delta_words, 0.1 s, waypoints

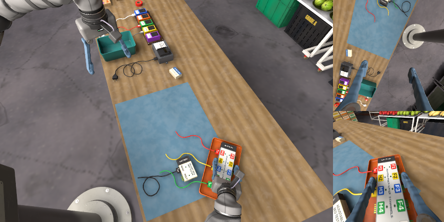R 245 838 211, 25 61 75, 94 3 -34, 79. L -205 460 474, -4 100 2, -83 -2 -56, 124. Camera 871, -2 86 51, 100 2 0

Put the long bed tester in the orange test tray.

R up 7 tipnear 1 L right 1 tipaway 1 open 1
